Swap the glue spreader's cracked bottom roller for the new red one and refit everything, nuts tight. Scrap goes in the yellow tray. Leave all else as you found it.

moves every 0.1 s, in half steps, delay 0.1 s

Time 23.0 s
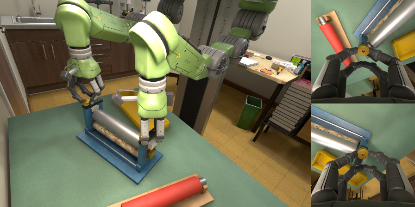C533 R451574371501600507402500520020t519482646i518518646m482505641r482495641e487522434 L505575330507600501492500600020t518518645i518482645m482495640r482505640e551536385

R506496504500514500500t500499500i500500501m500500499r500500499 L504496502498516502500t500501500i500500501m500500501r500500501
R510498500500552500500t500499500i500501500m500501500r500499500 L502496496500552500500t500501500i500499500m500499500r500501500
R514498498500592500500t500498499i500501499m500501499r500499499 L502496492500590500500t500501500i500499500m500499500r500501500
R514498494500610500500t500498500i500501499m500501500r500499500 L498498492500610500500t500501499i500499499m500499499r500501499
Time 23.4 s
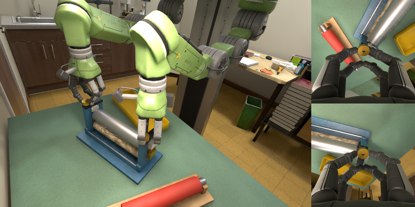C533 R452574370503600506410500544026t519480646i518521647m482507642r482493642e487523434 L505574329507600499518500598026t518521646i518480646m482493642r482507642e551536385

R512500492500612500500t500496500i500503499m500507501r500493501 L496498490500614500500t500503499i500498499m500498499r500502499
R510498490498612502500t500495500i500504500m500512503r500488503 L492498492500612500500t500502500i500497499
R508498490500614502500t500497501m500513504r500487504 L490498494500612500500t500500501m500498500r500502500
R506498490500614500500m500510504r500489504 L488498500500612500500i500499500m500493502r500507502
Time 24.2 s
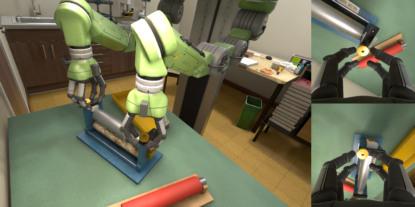C533 R454574364506600496552500586034t519475647i518525646m482524646r482476646e486534432 L500574326498600494597500474032t518524646i518476646m482480645r482520645e551534385

R492498494500612500500m500501500r500499500 L490498512500614500500
R490498498498614500500 L492498516498614500500m500498501r500502501
R488496502498614500500 L494498518500612500500
R486498504500612500500e498504498 L498498518500612500500e506454504
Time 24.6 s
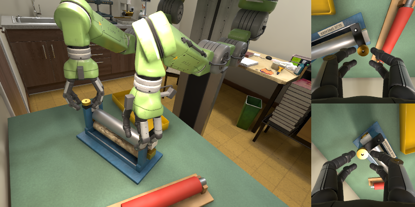C533 R451574362501600493598500520034t519475647i518525646m482525646r482475646e486537431 L497574328494600497546500411034t518525646i518475646m482476646r482524646e552532386

R486498506500612500500 L502496518500612502500r500501500
R488498510500614500500e498500498 L505498520500612502500e502478500
R490496512500612500500e498496498 L508498518500612500500e498494498
R490496516500612500500e498494496 L510498516498612500500e496496496
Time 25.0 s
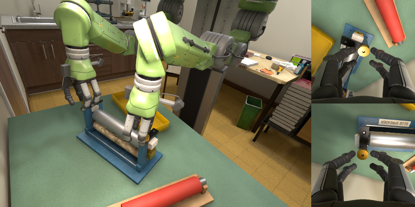C533 R448574363496600494581500441034t519475647i518525646m482525646r482475646e486538431 L497574332493600503466500406034t518525646i518475646m482476646r482525646e553525387

R492498518500612500500e498496500 L512498514498612500500e496496496
R497500520500614500500e498498500 L514498514500614500500e496494496
R499498520500612500500e500498500 L518498512500614500500e496496496
R503496520500612500500e498498500 L518498506500614500500e498494496
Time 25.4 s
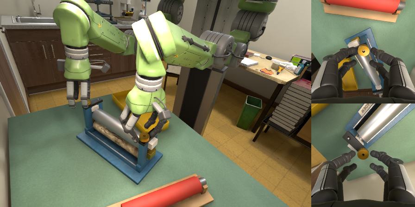C533 R446574366493600499522500402034t519475647i518525646m482525646r482475646e485538430 L499574334497600506412500452034t518525646i518475646m482476646r482525646e553525387

R507496520500612500500e498494498 L520498503500612500500e496494496
R510498518500612500500e500496500 L518498500500612500500e496494496
R512498518500614500500e500494500 L518498498500614500500e496496496
R516498516500612500500 L516500496500614500500
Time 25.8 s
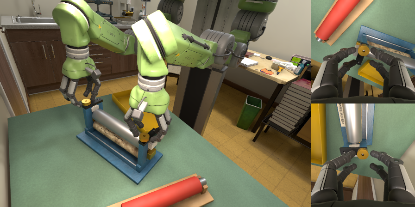C533 R447574369495600504435500424034t519475647i518525646m482525646r482475646e485538430 L503574334503600506409500542034t518525646i518475646m482476646r482525646e553524387

R516496514500604500500 L512498492500606500500
R512498512500566500500 L508498496500566500500e496500496
R506496508500526500500 L504496500498526500500
hold
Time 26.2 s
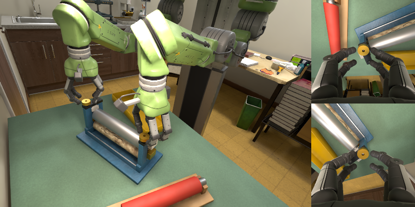C533 R449574371498600507404500473034t519475647i518525646m482525646r482475646e486536431 L505574333506600504448500585034t518525646i518475646m482476646r482525646e553522387

R504498504
Rt499503500i500498501m500498500r500503500 L504498504500498500500t500498500i500502500m500503500r500498500
R504496504500498500500t499506500i500493501m500495500r500505500 L504498504500496500500t500496500i500507500m500505500r500492500
R502496506500494500500i500494500 L504498504500494500500t500496500i500504500r500496500
R502498506500488500500t500506500i500494500m500496500r500505500 L502498504500490500500t500496500i500504500m500505500r500495500
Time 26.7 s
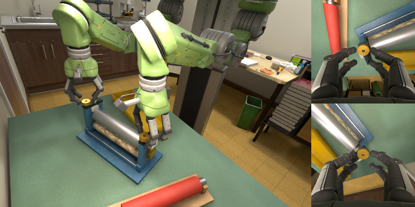C533 R449574371498600507403500475030t518478647i518523647m482523646r482477646e486536431 L505574333506600503449500586030t518523646i518477646m482478647r482523646e553523387

R500498504498478500500t500501500i500499500m500495500r500505500 L500498506500478500500t500496500i500504500m500505500r500495500
R496498502500444500500 L496498508500444500500t500501500i500501500
R492498498500410502500t500509497i500487496m500491497r500509497 L492498512500410500500t500486495i500520492m500519492r500481492
R492498494500392500500t500523490i500469485m500474487r500526487 L490498512500392502500t500473486i500538479m500535479r500466479
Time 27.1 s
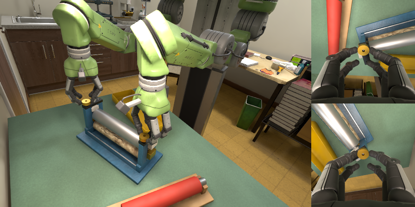C533 R448574370497600506411500455026t518480647i518521647m482518646r482483647e486536431 L504574333505600505432500573025t518521647i518480647m482483647r482517646e553524387

R492496492500390500500t500532483i500456473m500463476r500537476 L488498510500388502500t500466481i500545471m500538473r500462473
R496496490500388500500t500527486i500462478m500476485r500524485 L488498506500388500500t500470484i500541475m500527482r500474482
R500496488500388500500t500524489i500466483m500483491r500517491 L488498502500388500500t500471485i500541476m500526484r500474484e494514492
R502496488500388500500t500522490i500469485m500486493r500514493 L488496500500388500500t500472486i500540477m500525485r500476485e494516494
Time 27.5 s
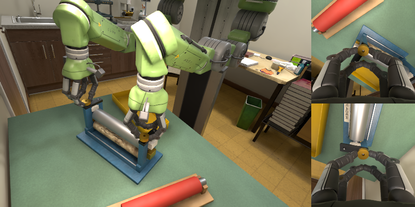C533 R446574368493600502470500404021t518482646i518519646m482505641r482495641e486535431 L501574335500600507400500502021t518518646i518482646m482495641r482505641e552530386

R506496488498390500500t500520491i500471486m500488494r500513494e498494498 L490496496500388500500t500473487i500539478m500524485r500476486e494520492
R510496490498388500500t500519491i500472487m500489494r500512494 L492498494500388500500i500538479m500523486r500477486
R512496490500388500500t500519492i500473488m500490495r500511495 L494498492500388500500t500474488i500537480r500478487
R514496492500390500500t500518493i500474489r500510495 L498496490500388500500i500536481m500522488r500479488
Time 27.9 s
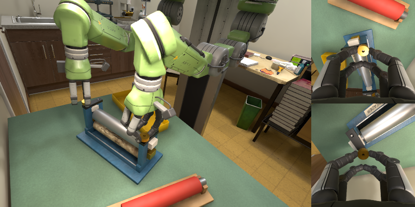C533 R446574364494600496550500413021t518482646i518519646m482506641r482495642e486534432 L498574333495600505430500428021t518518646i518482646m482495641r482505641e551535385

R518496496500388500500m500491496e504458506 L500496488500388500500t501475489m500521488e496508494
R518496498500388500500i500475489r500509495 L502498488500388500500t501476489i500535482m500520488r500480489
R520496501500388500500t500517493i500476490m500492497r500509496 L506498488498388500500i500534482m500519488r500481489
R520496505500390500500t500517493i500477490r500508496 L510498490498388500500t500478490i500533483m500518489r500482490
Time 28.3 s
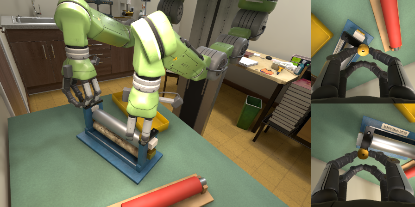C533 R449574362498600494595500468021t518482647i518519647m482506642r482495642e487528433 L496574330493600501495501400021t518518646i518481646m482495642r482505642e551537384

R520496509500388500500i500478491m500493497r500507497 L512498490500388500500t500479491i500532485m500517491r500483491
R518496512500388500500t500516494m500494497r500506497e498494498 L516498492500388500500i500531485e498498496
R518496514500388500500i500479491e498498496 L518496494500388500500m500516491r500484491e498498498
R514496516500390500500t500515494i500480492e498496496 L520498499500388500500e496498498
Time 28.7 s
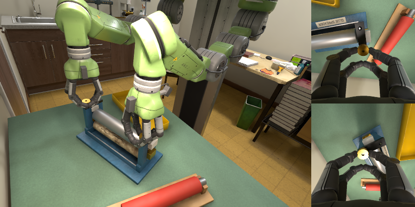C533 R452574363504600494583500556022t519481647i518519647m482506642r482494642e487525434 L498574327496600495577500436021t519518646i518481646m482495642r482506642e550538384

R512496518500390500500m500495498r500505498e498496496 L520498501500388500500t500480492i500530486m500515492r500485492e498498500
R507496520500388500500i500481492e496496496 L520498505500388500500i500529486e498498500
R505496520500388500500m500496498e498490496 L520498509500390500500e498498500
R501496520502388502500t500515494r500505498e498490496 L520498511500390500500t500480492i500529487e498498500
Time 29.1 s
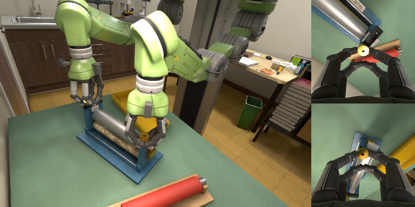C533 R454574366507600498516501599022t519481647i518519647m482506642r482494642e487525434 L501574326501600493599500512021t519519646i518481646m482495642r482506642e550539384

R497496520500388502500i501481493e500492496 L518498514500388500500t500481492i500528487m500514492r500486493e500498498
R496496518500388500500e496494496 L516498516500388500500
R492496516500388500500e496498494 L514498518500388500500i500527488m500513493r500487493
R490496514502388500500 L509498520500388500500
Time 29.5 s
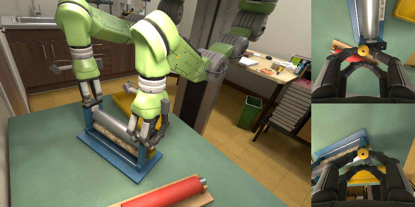C533 R454574369505600504439500579022t519482647i518519647m482506642r482494642e487524434 L504574328505600496559500581021t519519646i518482646m482495642r482506642e550539384

R490498512500396502500 L507498520500396500500
R494498508500432502500e498504498 L506498514500434500500
Rt499513495i501481492m500496498r500504498 L504498508500474500500
R502496504500496500500i501481492
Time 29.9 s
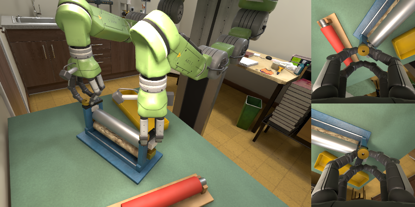C533 R451574371501600507402500522022t519482647i518519647m482507642r482494642e488522434 L505574330507600500494500600021t519519646i518482646m482495642r482506642e551536385

Ri501481492
Ri501480492
Rt500510496i501485494m500497498r500503498 Lt500485494i500520492m500510495r500490495
R504498504500504500500t500504499i500495499m500499500r500501500 L504498504500506500500t500495499i500507498m500504499r500496499
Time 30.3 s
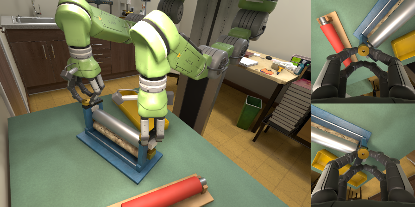C533 R451574371501600507402500520022t519482647i518519647m482507642r482494642e488523434 L505574330507600501492500600021t518519646i518482646m482495642r482506642e551536385

R504498504500516500500t500499500i500501500m500501500r500499500 L504498502500516500500t500501500i500499500m500499500r500501500
R508498502500552500500i500501500m500501500r500499500 L504498498500552500500t500501500i500499500r500501500
R514498498500590500500t500498500i500501500m500502500r500498500 L502498492498590500500t500502500i500499500m500499500r500502500
R514498494498610500500t500498500i500502500m500503500r500497500 L498496490498610500500t500502500i500498500m500498500r500502500
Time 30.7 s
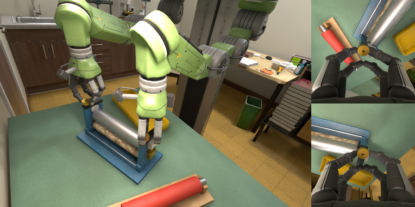C533 R452574370503600507410500544026t519479647i518522647m482508642r482493642e487524434 L505574329507600499518500598026t518521647i518480646m482493643r482508643e551536385

R512498492498614500500t500495499i500505499m500508501r500491501 L494498492500614500500t500505500i500495500m500492501r500508501
R510500492500612500500m500512503r500487503 L492498494500612500500i500495500m500487503r500512503
R508498490500612500500i500502499m500512503r500488503 L490496494500612500500t500501500m500486503r500512503
R506498488500612500500m500509503r500491503 L488496496500612500500i500499500m500490502r500509502
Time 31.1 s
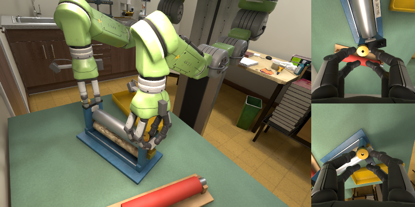C533 R454574368506600502472500596035t519475646i518526646m482517644r482483644e487530433 L503574327504600494584500554035t518526647i518475647m482484645r482517645e551535385

R502496486500612500500i500499500 L488496500500612500500m500494501r500506501
R498498488500612500500t500501500m500503501r500497501 L488498504500612500500
R494498490498612500500 L488498506500612502500m500498501
R492498494498614500500 L488498510500612502500
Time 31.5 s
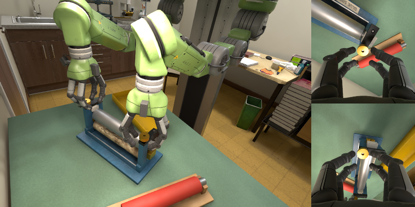C533 R454574365506600497542500591035t519475646i518525646m482524646r482476646e486534431 L500574326499600493599500484035t518525647i518474647m482476646r482524646e551533385

R490496496500614500500r500499500 L490498514500612500500
R488498498500612500500 L492498516498612500500
R488498500500612500500 L494498518500612500500
R488498504500612500500e498502498 L498498518500614500500e506454504
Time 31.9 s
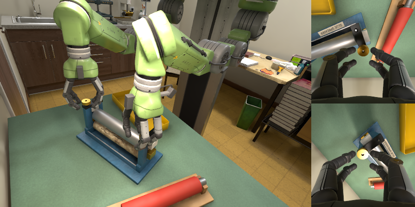C533 R451574362501600493598500520034t519475646i518525646m482524646r482475647e486537431 L497574328494600497546500411035t518525647i518474647m482475647r482524646e552532386

R486496506500612500500 L502498518500612500500e506454506
R488498510500614500500e496498496 L505498520500612502500e502482500
R490498514500614500500e496496498 L508498518500612500500e498496496
R492496516500612502500e500496500 L510496514500612500500e496494496
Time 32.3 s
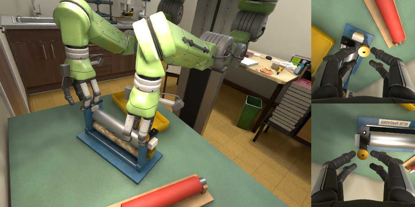C533 R448574363496600494581500441034t519475646i518525646m482524646r482475647e485538430 L497574332493600503466500406035t518525647i518474647m482475647r482524646e553526387

R494500518500612500500e500498498 L512500516500614500500e498496496
R498498518500612500500e496494498 L514498512500614502500e498496498
R499498520500614500500 L518498510500614500500e498492498
R503498520500612500500e498498498 L518498506500612500500e498496496
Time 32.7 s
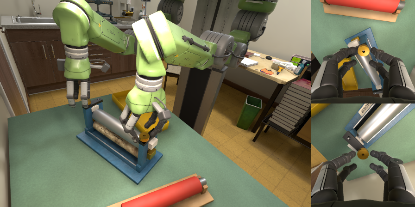C533 R446574366493600499512500401034t519475646i518525646m482524646r482475647e485538430 L499574334497600507408500462035t518525647i518474647m482475647r482524646e553525387

R505498520500612500500 L518498504500612500500e496494498
R509496520500610502500 L518498500500610500500e498494498
R512498518500608500500 L518498498500608500500e498498498
R516496514498608500500 L516498496500610500500
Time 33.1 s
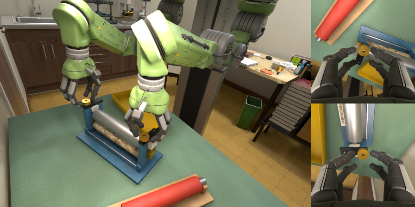C533 R447574369494600505435500424034t519475646i518525646m482524646r482475647e485539430 L503574334503600507409500541035t518525647i518474647m482475647r482524646e553524387

R518496514498606500500 L514500494500608500500
R514498512500570500500 L508500496500572500500e498500498
R506496508500528500500 L504496500
hold
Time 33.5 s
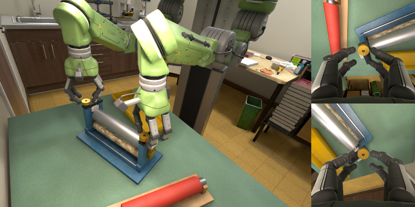C533 R449574371498600506403500475034t519475646i518525646m482524646r482475647e486536431 L505574333506600504449500586035t518525647i518474647m482475647r482524646e553522387

R502498504500500500500
hold
hold
R504496506500498500500t500501500i500498500m500498500r500502500 Lt500497500i500502500m500503500r500499501
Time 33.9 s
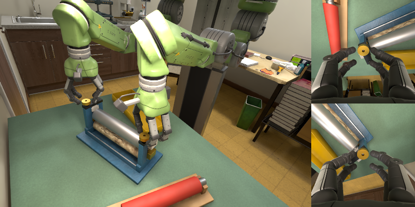C533 R449574371498600507403500475034t519475646i518525646m482524646r482475647e486536431 L505574333506600504449500586035t518525647i518474647m482475647r482524646e553523387

R502496506500494500500t500507500i500496500m500496500r500505500 L504498504500496500500t500494500i500505500m500506500r500496501
R502498504500490500500t500509500i500496500m500496500 L502498504500490500500i500505500
R500498504500478500500t500504500i500496500m500496500r500505500 L500498504500478500500t500494500i500505500m500506500r500494500
R496496502500444500500t500498500i500496500m500496500r500505500 L496498508498444500500t500499500i500505500m500505500r500494500
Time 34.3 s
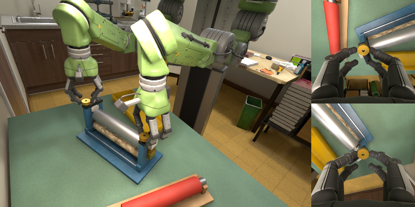C533 R449574371498600507405500470025t519481647i518522646m482521646r482479647e486536431 L505574333506600504445500583026t518520647i518479647m482480647r482521647e553523387

R490498498500408500500i500501500m500496500r500505500 L494500512498408500500t500498499i500501499m500502499r500498499
R490498494500392500500t500508498i500489497m500491497r500510497 L490500510500392500500t500486494i500518493m500517493r500483493
R494498492500390500500t500524490i500469485m500472486r500528485 L488498508500388500500t500475488i500531484m500530484r500470484
R498498490500388500500t500534481i500455471m500459472r500540471 L488498506500388500500t500472486i500536480m500531481r500469481e496518494
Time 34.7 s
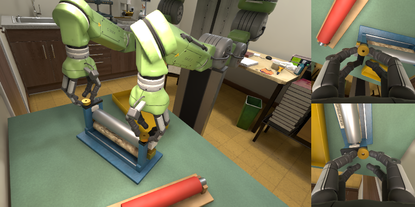C533 R446574369494600504443500418023t519481646i518520646m482513645r482488645e486535431 L502574334502600507405500532022t518519647i518481646m482492643r482509643e552527387

R500496488500388500500i500455471m500468477r500531477 L488498502500388502500t500474488i500534483m500520488r500479488e496518494
R504496488498388502500t500530484i500458475m500473483r500526483 L490496498500388502500t500475489i500533484m500519490r500481490
R506496488498390500500t499528486i500461478m500476486r500523486 L492496496500388500500t501476489i500532484m500518490r500482490
R510496488500390500500t499527487i500462479m500477487r500522487 L492496494500388500500t501477490i500531486m500517491r500483491
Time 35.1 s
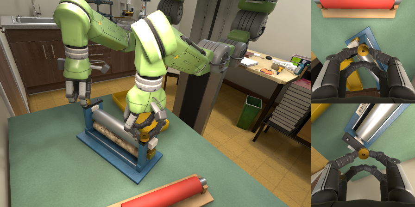C533 R446574366493600499512500401020t519483645i518519646m482505641r482496640e486534432 L499574334497600507408500462021t518518646i518481646m482495641r482506642e552532386

R514496490500388500500t500526488i500463481m500478488r500521488 L494496492500388500500t501478491i500529487m500516492r500484492
R516496492500388500500t500525489i500465482m500480489r500520489 L498496490500388500500t500479491i500528487m500515492r500485492
R518496494500388500500t500524489i500466483m500481489r500519489 L500496488500388500500t500480491i500527488m500513493r500486493
R520496499500388500500t500523490i500468485m500483491r500517491 L504498488500388500500t500481492i500525489m500512494r500488494
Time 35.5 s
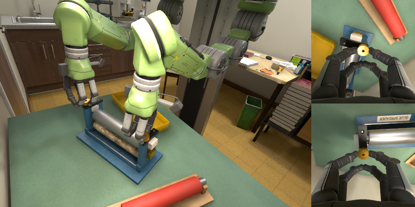C533 R448574363496600494586500449021t518483646i518519646m482505642r482495641e486532432 L496574331493600502474500403021t519518646i518481646m482495642r482506642e551536385

R520496503500388500500t500521490i500471486m500485492r500515492e502460506 L508496488500388500500t500482493i500524490m500511495r500489495e498506496
R520496507500390500500t500520491i500472487m500487493r500514493e502454508 L510498490500388500500m500510495
R520496509500390500500t500519492i500474489m500488494r500513494e502470502 L514496490500388500500t500483493i500523491r500490495e498502498
R520496513500388500500m500489494r500512494e498488498 L516496492500388500500i500522491m500509495r500491495e498498500
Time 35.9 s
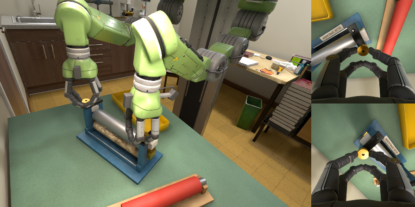C533 R451574362502600493596500528021t518482646i518519646m482505642r482495642e487526434 L497574328494600496553500415021t518518647i518481646m482495642r482506642e550538384

R518498514500388500500i500475489e498494496 L518498494500388500500t500484494i500521492m500508496r500492496e498496500
R514498518500390500500t500518493i500476490m500490495r500511495e498494496 L518498498500388500500t500485494e496496500
R511496520502390500500r500510495e496492496 L520498503500388500500i500521492m500507496e498496498
R507498520502388500500t500518493i500477491m500491496e496492494 L520498505500388500500e498496498
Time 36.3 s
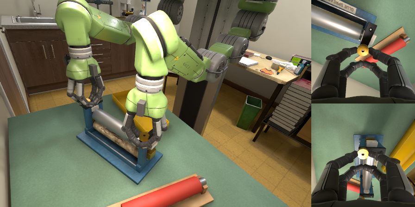C533 R454574364506600496545501589021t518482647i518519646m482506642r482495642e487525434 L500574326498600493598500481022t518518647i518481646m482495642r482506642e550539384

R505498520500388500500t500517493i500479491m500492496r500509496e498494496 L520498509500388500500m500507497r500493497e498498498
R501498522500388500500r500508496 L518496510500388500500e496498496
R497498520502388500500t500516494i500480492m500493497r500507497 L516496512500388500500r500492497
R494498518502388500500t500515494m500494497e496502494 L514496516500388500500m500508496e498494498
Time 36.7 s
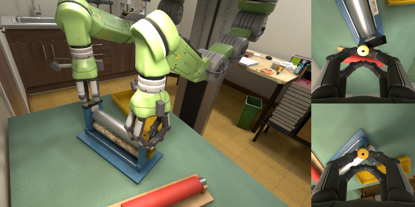C533 R454574368506600502465500594021t519482647i518519646m482506642r482494642e487523434 L504574327504600494580500559022t518518647i518481646m482494642r482506642e550539384

R492498518500388500500i500481493r500506497e496518494 L512498518500388500500
R490498514500390500500 L509498520500390500500
R488498512500396502500t499514495i500482493m500495498r500505498e498494498 L507496520500396500500i500519492r500493496
R494498508500432502500e498504496 L506498514500434500500
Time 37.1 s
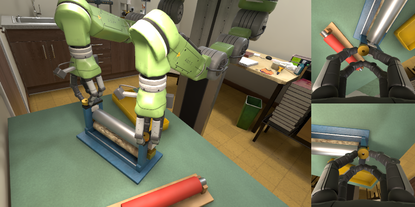C533 R452573370503600506408500540022t519482647i518520647m482506642r482494642e487522434 L505574330507600499513500599022t518519647i518481646m482494642r482506643e550537384

Re498504496 L504498508500474500500
R502498504500496500500
Rt500512495i500483494m500496498r500504498
Rt500509497i500487496m500497499r500503499 Lt500487495i500516494m500506497r500494497
R502498504500504500500t500503499i500495499m500499500r500501500 L504498504500504500500t500496499i500505499m500502499r500498499
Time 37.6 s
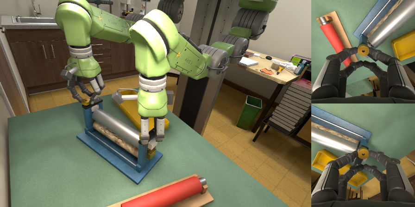C533 R451573371501600507402500520022t518482647i518520647m482506643r482494642e488523434 L505574331507600501492500600022t518519647i518481646m482495642r482506642e551536385

R504498504500514500500t500499500i500501500m500501500r500499500 L504498502500514500500t500501500i500499500m500499500r500501500
R508498502500552500500t500499500m500501500r500499500 L502498496500552500500t500501500i500499500m500499500r500501500
R512500498500590500500t500499500i500502500m500502500r500498500 L502498492500590500500t500502500i500498500m500498500r500502500
R514498494500608500500t500498500i500502500m500502500r500498500 L498496490500608502500t500502500i500498500m500498500r500502500
